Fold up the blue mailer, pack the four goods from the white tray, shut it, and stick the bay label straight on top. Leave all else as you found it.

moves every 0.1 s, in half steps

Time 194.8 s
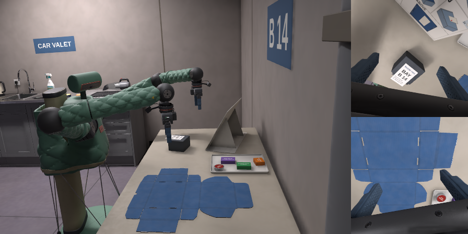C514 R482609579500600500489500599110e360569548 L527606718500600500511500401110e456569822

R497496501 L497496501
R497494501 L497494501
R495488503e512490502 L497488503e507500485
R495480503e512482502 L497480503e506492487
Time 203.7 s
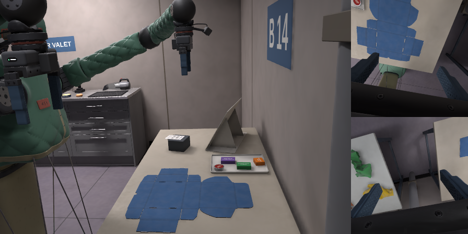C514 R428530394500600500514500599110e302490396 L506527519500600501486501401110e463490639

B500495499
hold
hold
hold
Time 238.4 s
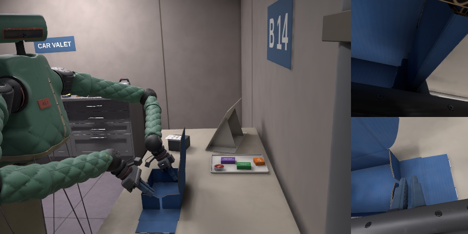C514 R465644513568573507499511401008e375570400 L488666587546589495511500599009e445581709

hold
R499498504
hold
hold
hold
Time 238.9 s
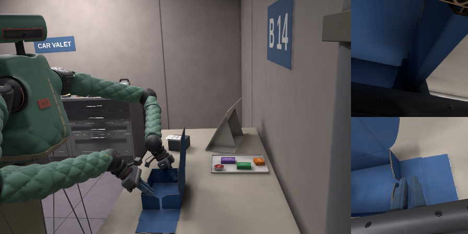C514 R465644513568573507499511401008e375570400 L488666587546589495511500599009e445581709

R504502476509500510503e489478490
R510506451521500520503
R513506437528500524503 L499498502496500499500
R513508437530500525489 L499498502492500499500
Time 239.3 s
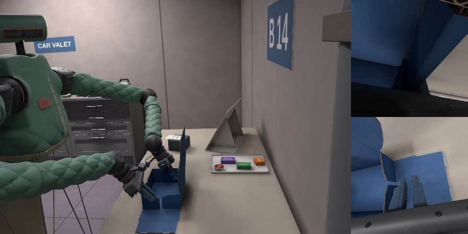C514 R467645505559579516497522403011e368563396 L488666587546589494511501599009e445581710

R515512436529500527500 L499498504490500499500
R519516437528500524500 L499498504489500501500
R520524441526500522500 L499498504489500501500
R522534442525502521500 L499498504490500499500
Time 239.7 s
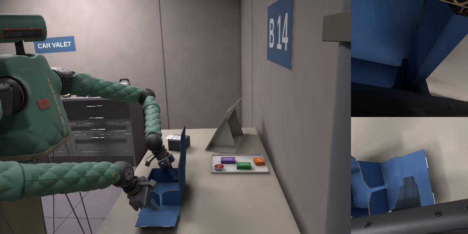C514 R471649491545583533491541409000e361557392 L488666587545588488511508599009e442581713

R524544443525502519500
R523554451525502519500
R513566473520502515500
R506568500513500511500e538536519 L499498502498500499500
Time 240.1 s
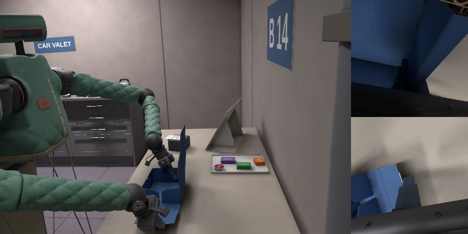C514 R476659481535582546484553417000e363559393 L488666587545588486511510599009e441581714

R500546532506500506500e544528521
R502514551e545520522
R500490544e535508516 L499496502503500497500
R501470530e521496507 L498498499507500498500
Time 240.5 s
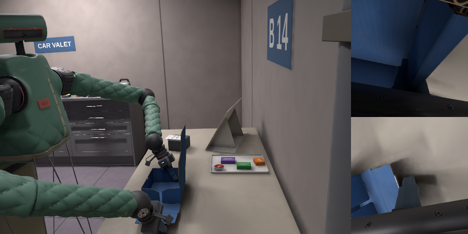C514 R477667488532581549482556419000e369562396 L488666587545588487511509599009e441581714

R501450530495498496500 L499498497509500497500
R502440545490496492500 L497496495508500496500
R504432558482494490500 L497496495508502496500
R506428563474496489500 L497498497507502498500
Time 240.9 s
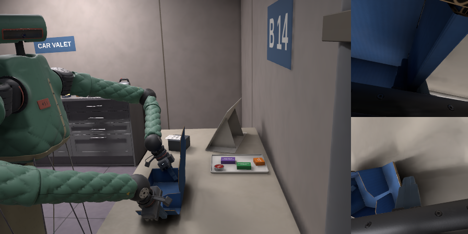C514 R478656496535583544486551415000e371558396 L488666587547588495510500599009e444581710

R507434568468498489500
R507440574464500488500
R506452576461500489500 L498498499501500498500
R505462578463500490518
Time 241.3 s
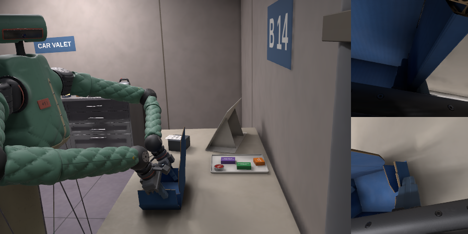C514 R479644507540588526489532406000e384555402 L488666587546589496511499599009e445581709

R505474567465498490500e596496560
R503486547467500491540e585492556
R500490532471502492534e569500551
R499494523475504494538e559502545
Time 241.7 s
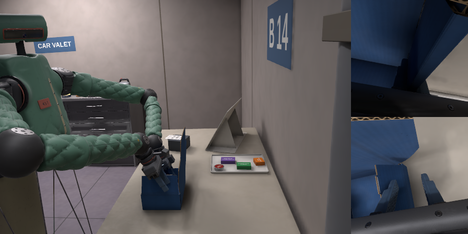C514 R481640519545589504491509401044e400553412 L488666587546589496511499599009e445581709

R500502519484504497500
R499508521494502500513
R500520525
R502530530
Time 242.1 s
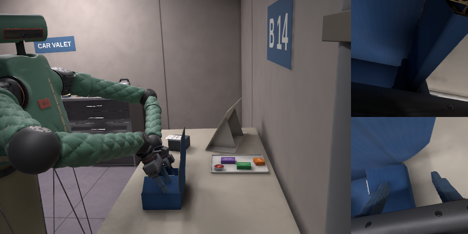C514 R481642524547588494489499401079e407555417 L488666587546589496511499599009e445581709

R502534532
R499536527502500501496
R498536518 L498496499
R499538510500500500486
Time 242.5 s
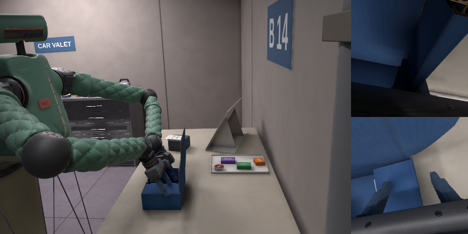C514 R482649529546589494488500401076e411560422 L488666587546589496511499599009e445581709

R499538504
R498542499500500500484
R498542493
R497542491500500500492
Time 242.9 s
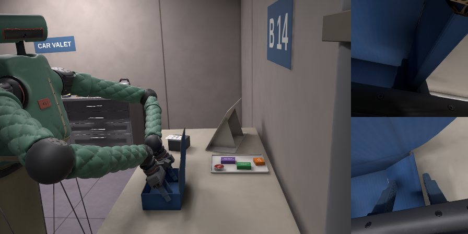C514 R482659529546588495488500401050e411565423 L488666587546589496511499599009e445581709

R496542494
R497536497498500499488
R499520497
R497506497500500500490
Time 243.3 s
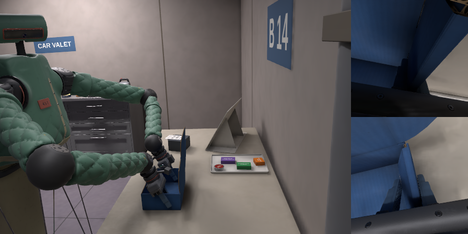C514 R482666529547588494489500401030e411569424 L488666587546589496511499599009e445581709

R496500492
R496500488497500501490
R498498487496500501490
R498500487496500501490
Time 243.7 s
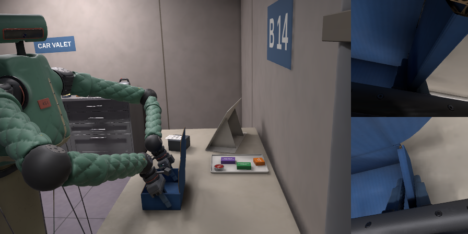C514 R481666527547588496489502401017e409569422 L488666587546589496511499599009e445581709

hold
hold
hold
R499500496496500499493
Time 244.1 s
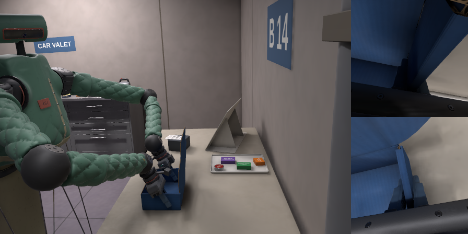C514 R481666527546589496489501401013e409568422 L488666587546589496511499599009e445581709

R499500496496500499493
hold
R499502497
R499504497
R499510497
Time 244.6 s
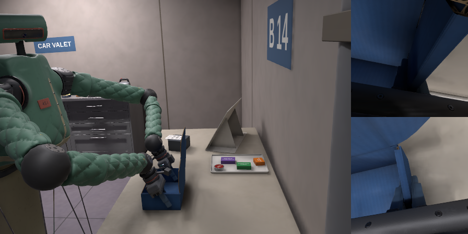C514 R481665526546588495489500401009e409568422 L488666587546589496511499599009e445581709

R499516497
R499524497
R499530497
R499530497498502499507
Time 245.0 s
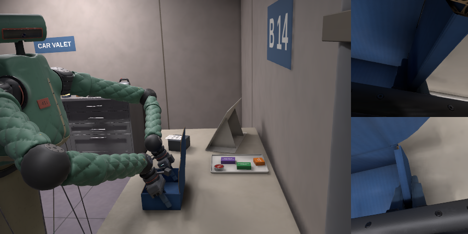C514 R481666526546588495490500401009e409569422 L488666587546589496511499599009e445581709

hold
hold
hold
hold
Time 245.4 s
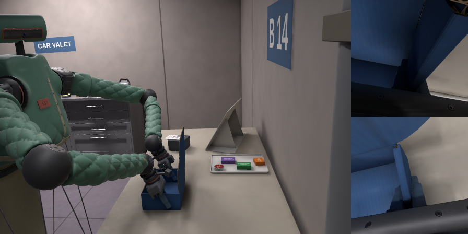C514 R481667526544589495489500401009e409569423 L488666587546589496511499599009e445581709

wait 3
L499496502
hold
hold
R498498499500500500500
hold
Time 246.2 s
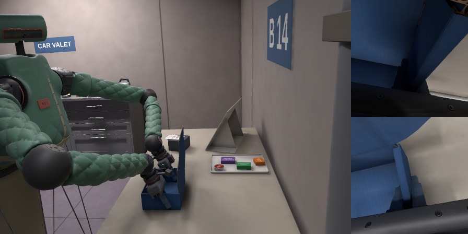C514 R481667526544590495489500401009e409569423 L488666587546589496511499599009e445581709

hold
hold
R496496501500500500500
hold
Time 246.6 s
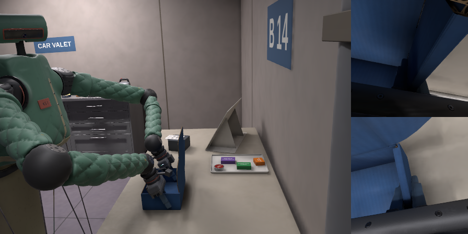C514 R481667526543590496489500401009e409568423 L488666587546589496511499599009e445581709

hold
L500498500
hold
R498496499500500500510 L500498500501500498510
R498496499500500500506 L499496502501500498503
hold
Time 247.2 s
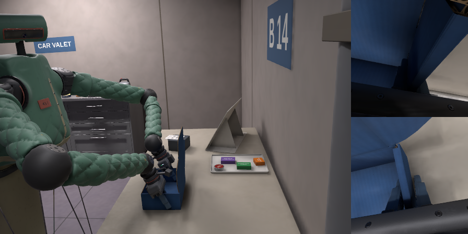C514 R481667526543590496489500401019e409568422 L488666587547588496511499599012e445581709

L497498501
hold
hold
R499498502500500500509 L498498499500500500512
hold
